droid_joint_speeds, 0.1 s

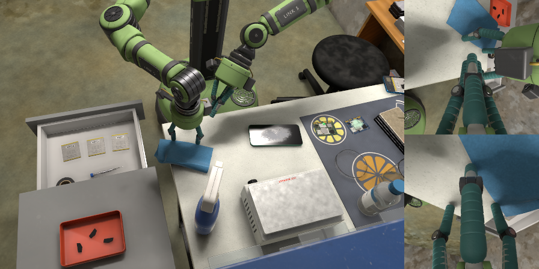R joints 76 39 -71 74 78 -98 -35, 557 -255 271, -4 1 -100, 92 -39 -4, 68. L joints 107 1 -117 89 62 -29 154, 546 -184 341, 48 -57 -67, 42 -52 75, 2. Torso joints 560. Camera 1010 -369 1051, -48 17 -86, 25 97 5

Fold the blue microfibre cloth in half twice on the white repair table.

[0.01, -0.02, 0.00, -0.09, -0.01, 0.00, -0.07, 0.34, 0.00, 0.00, 0.00, 0.00, 0.00, 0.00, 0.00, 1.00, 0.000]
